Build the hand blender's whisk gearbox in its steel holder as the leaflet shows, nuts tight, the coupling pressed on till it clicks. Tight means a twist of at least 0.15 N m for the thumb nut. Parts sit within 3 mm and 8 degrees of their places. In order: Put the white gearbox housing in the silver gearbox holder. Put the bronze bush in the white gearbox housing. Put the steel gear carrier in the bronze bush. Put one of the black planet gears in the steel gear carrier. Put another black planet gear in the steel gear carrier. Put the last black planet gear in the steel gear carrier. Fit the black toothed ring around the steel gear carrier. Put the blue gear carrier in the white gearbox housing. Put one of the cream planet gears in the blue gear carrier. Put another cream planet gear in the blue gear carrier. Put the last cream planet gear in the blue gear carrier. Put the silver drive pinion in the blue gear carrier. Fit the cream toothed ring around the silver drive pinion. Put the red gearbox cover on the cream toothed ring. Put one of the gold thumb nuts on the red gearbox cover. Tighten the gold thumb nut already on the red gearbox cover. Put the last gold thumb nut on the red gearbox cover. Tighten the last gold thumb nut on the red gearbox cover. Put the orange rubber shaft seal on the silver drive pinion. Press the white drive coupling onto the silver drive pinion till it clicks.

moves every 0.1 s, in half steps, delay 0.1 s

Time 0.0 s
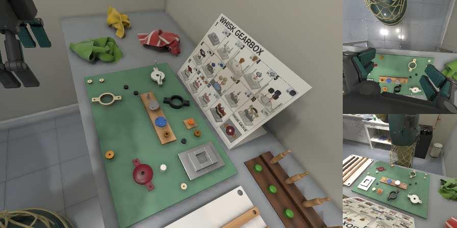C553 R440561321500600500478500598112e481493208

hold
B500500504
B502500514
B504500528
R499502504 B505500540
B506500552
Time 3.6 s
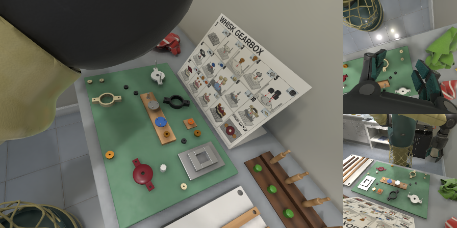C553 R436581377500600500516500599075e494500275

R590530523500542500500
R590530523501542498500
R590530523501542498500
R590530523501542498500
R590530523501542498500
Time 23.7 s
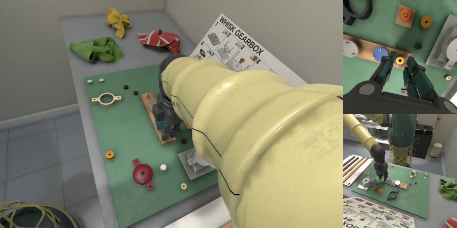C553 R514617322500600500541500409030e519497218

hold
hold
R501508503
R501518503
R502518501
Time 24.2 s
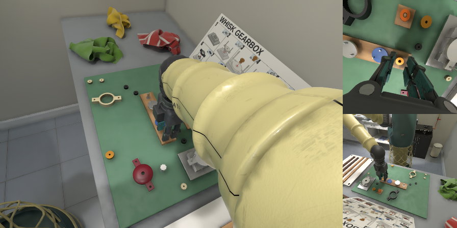C553 R514618322500600500541500409030e519497219

R502514501
hold
hold
R498500499500500500492
R497500501
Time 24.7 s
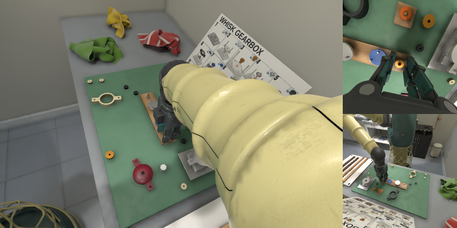C553 R514621322500600500541500409029e520499220

hold
hold
R500498500500500500490
hold
hold
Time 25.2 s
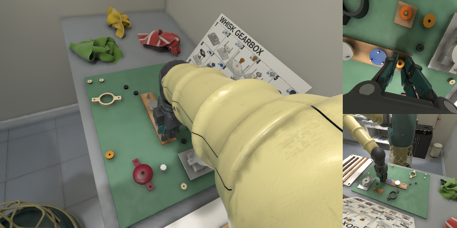C553 R514620322500600500541500409018e520499220

R500500500
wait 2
R500486500
R500470500
R503462495
R511462490
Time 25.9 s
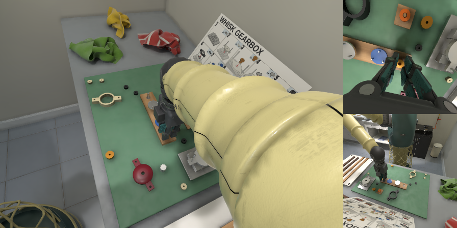C553 R515618322500600500541500409017e519498219

R526462481
R545458472
R557452461
R563448455
R567454453498500499500
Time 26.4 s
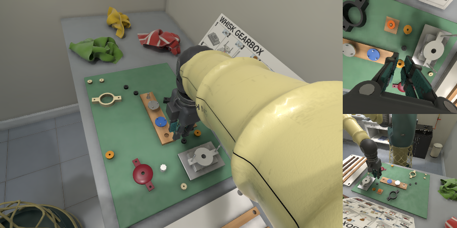C553 R524606316499600500541501409017e520495207

R568466451
R562482457
R551500462
R530524479
R512540493
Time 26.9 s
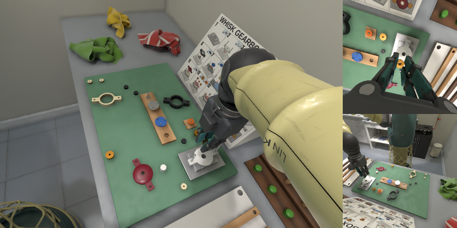C553 R541599304499600500541500409017e521496194

R500548500
R497544501
R498536499
R499524502
R499510502
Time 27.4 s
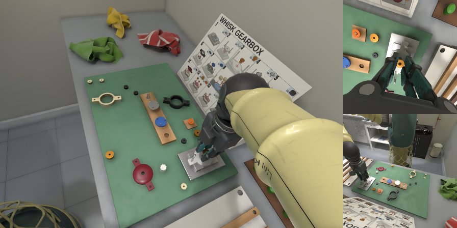C553 R543610302500600500541500409017e523501196

R498502503
hold
hold
R498498499
R498498499
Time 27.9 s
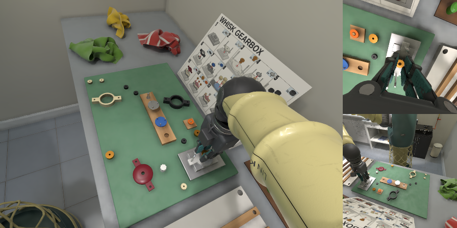C553 R543612303500600500541500409017e523501196

R498498499
R499498497
hold
hold
hold
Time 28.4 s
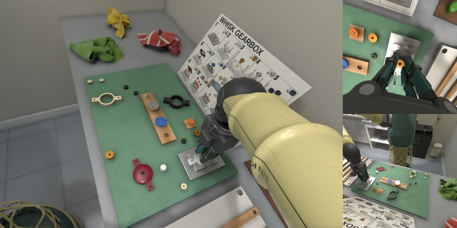C553 R543612302500600500541500409017e523501196

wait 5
R500504500
R502508501
R501508503
R499506502
hold
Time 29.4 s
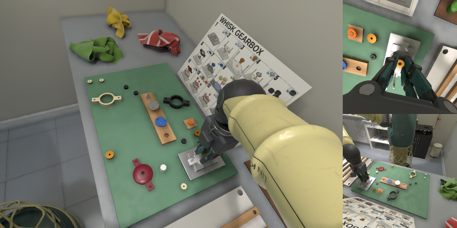C553 R543613303500600500541500409017e523502196

hold
R497502501
hold
hold
R499502502
hold
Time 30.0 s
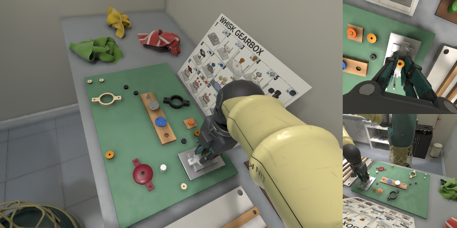C553 R543614303500600500541500409017e523502196

R500500500
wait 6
R499500502
hold
R499500502
hold
hold
R499504502
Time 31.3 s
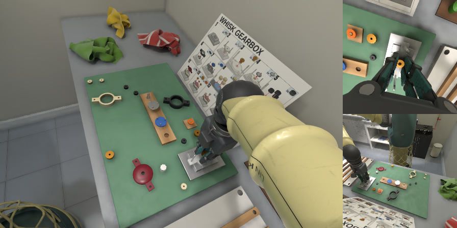C553 R543614303500600500541500409017e523502197

R499508502
R501506503
R500502500
hold
R499500502
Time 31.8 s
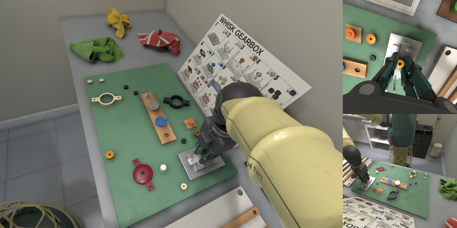C553 R543615303500600500541500409017e524503197

hold
hold
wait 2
R498500503500500500510
R498500503500500500508
hold
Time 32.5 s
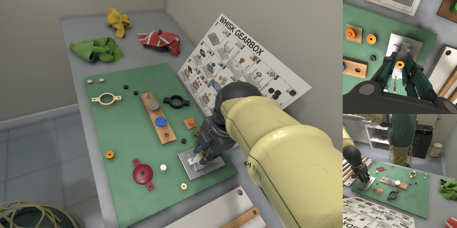C553 R543615303500600500541500409028e524503198

R501498498
hold
hold
hold
hold
R497490501
